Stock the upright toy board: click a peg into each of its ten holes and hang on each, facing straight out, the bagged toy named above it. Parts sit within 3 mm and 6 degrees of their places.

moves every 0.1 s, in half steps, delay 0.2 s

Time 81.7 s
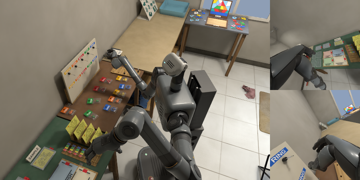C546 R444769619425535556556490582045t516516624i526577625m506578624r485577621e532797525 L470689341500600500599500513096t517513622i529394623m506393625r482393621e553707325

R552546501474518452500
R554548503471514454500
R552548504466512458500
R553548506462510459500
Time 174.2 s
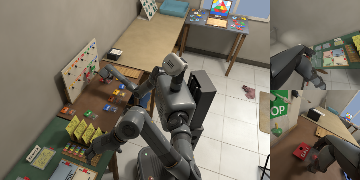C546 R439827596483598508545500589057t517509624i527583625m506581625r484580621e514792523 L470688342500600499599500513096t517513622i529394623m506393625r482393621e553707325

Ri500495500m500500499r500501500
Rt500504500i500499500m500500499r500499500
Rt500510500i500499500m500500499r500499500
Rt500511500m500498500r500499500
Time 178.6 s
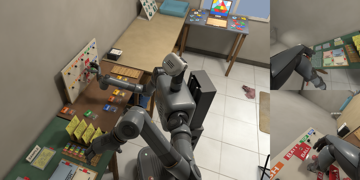C546 R408772579408482535537495593053t517509624i527579624m506578624r485577621e530795530 L470688342500600500599500513096t517513622i529394623m506393625r482393621e553707325

R488506504
R494506502
hold
hold
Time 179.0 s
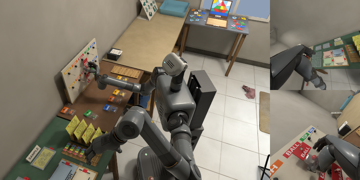C546 R404773580408482535537495593053t517509624i527579624m506578624r485577621e526793531 L470688342500600499599500513096t517513622i529394623m506393625r482393621e553707325

hold
hold
Rt501508499m500497500r500498499
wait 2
R498502501t500504500i500498500m500498500r500499500
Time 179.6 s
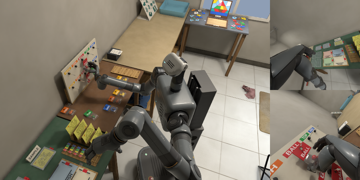C546 R404773580408482535537495593053t517509624i527579624m506578624r485577621e526793531 L470688341500600500599501513096t517513622i529394623m506393625r482393621e553707325

Rt499500501i500501500m500500499r500500501
R500502500t499499501m500501500r500502501
R502502499t499499500i500502500m500502500r500503500
Rt500498500i500502500m500503500r500503500
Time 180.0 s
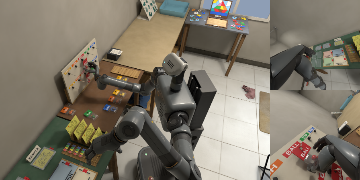C546 R404773580408482535537495593054t517508624i527580625m506578625r485577621e526793531 L470688341500600500599501513096t517513622i529394623m506393625r482393621e553707325

R504500499t500497500i500503500m500503500r500503500
R509498498t500492500i501510500m500511500r499512500
R515498496t500491499i501512500m500513500r499515500
R530500489t500495499
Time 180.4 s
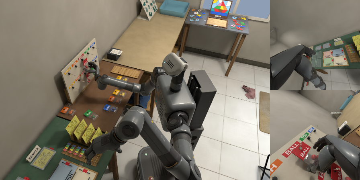C546 R404773580408482535537495593059t517506624i527582625m506581624r484580621e526794531 L470688342500600499599500513096t517513622i529394623m506393625r482393621e553707325

R546502484502502499500
R558508489498512488500
R565516501496524475500
R566524508494532467500
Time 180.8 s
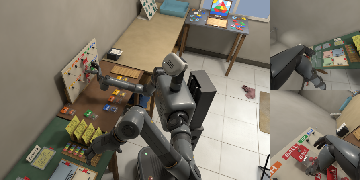C546 R411774578408483536537494593078t517499623i528594625m506594624r483595621e532796530 L470688342500600499599500513096t517513622i529394623m506393625r482393621e553707325

R562526517493536462500e513508482
R560528521489534458500e507506487
R560530521485532456500e506504485
R562528522482526455500
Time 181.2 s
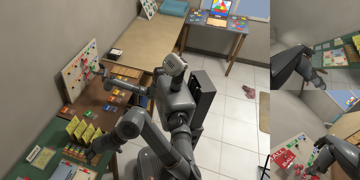C546 R425779580417505555554488583078t517499623i528594625m506594624r483595621e538798526 L470688341500600500599500513096t517513622i529394623m506393625r482393621e553707325

R562526522478522454500
R560526523475520453500
R557528523472518456500
R559528525468510457500
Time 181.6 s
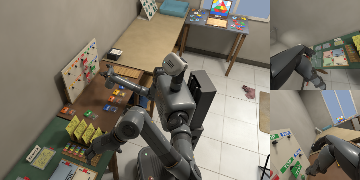C546 R440786585437539567564478574078t517499623i528594625m506594624r483595621e540799523 L470688342500600499599500513096t517513622i529394623m506393625r482393621e553707325

R561528528465504456500
R561528528463500458500e504496520
R561528528462498459500e496496514
R559528529459492461500e493500498
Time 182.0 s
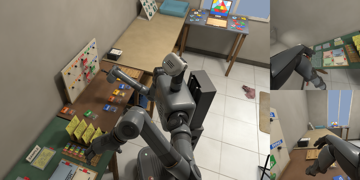C546 R453794590460571558562474574078t517499623i528594625m506594624r483595621e540799523 L470688341500600500599500513096t517513622i529394623m506393625r482393621e553707325

R558530528457488466500e497498503
R558530528458484470500e494498505
R555532530459482471500e488498504
R544540526464484475500e486498501
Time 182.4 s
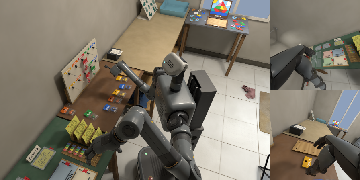C546 R467801595482594530551483584078t517499623i528594625m506594624r483595621e539799525 L470688341500600500599500513096t517513622i529394623m506393625r482393621e553707325

R533546522472486481500e484500493
R514550514484492490500e489502486
R498546507
R493526503
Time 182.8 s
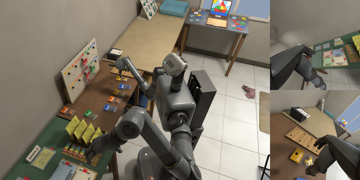C546 R478810600497600502538499592078t517499623i528594625m506594624r483595621e537798524 L470688342499600499599501513096t517513622i529394623m506393625r482393621e553707325

R496508501
R500500500
hold
hold
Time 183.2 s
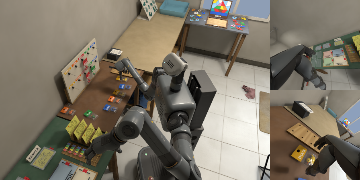C546 R477816601499600500537500593078t517499623i528594625m506594624r483595621e536799523 L470688342500600500599500513096t517513622i529394623m506393625r482393621e553707325

hold
R501518502t500507500i499494500m500495500r500496500
R503536503
R501544502502500499500t500507500i499494500m500495500r500496500
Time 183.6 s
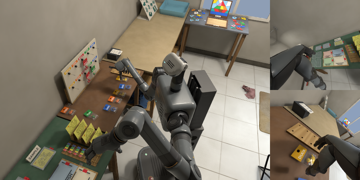C546 R477816601498600500537500593078t517499623i528594625m506594624r483595621e536799523 L470688342500600499599500513096t517513622i529394623m506393625r482393621e553707325

R500542500t500506500i499494500m500495500r500496500
R500532500t500506500i499494500m500495500r500496500
R500522500t500505500i499494500m500495500r500496500
R500512500t500505500i499495500m500495500r500496500
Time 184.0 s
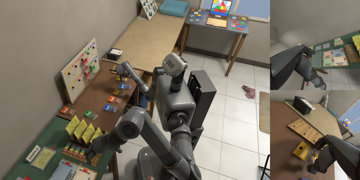C546 R478826601499600501537500593062t517508623i527586625m506588624r484590621e537799521 L470688342500600499599500513096t517513622i529394623m506393625r482393621e553707325

Rt500504500i500495500m500495500r500495500
Rt500499500i500500501m500495500r500495500
Rt500502500i500499500m500500501r501493500
Rt500507500i500497500m500500499r501493500
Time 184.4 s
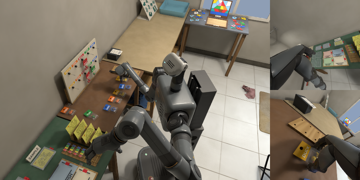C546 R478828601499600501537499593055t517511623i527581625m506583624r484584621e538800520 L470688341500600500599501513096t517513622i529394623m506393625r482393621e553707325

Rt500510500i500495500r500499500
Ri500496500m500499500r500499500
Rm500498500
R501502502r500499500
hold
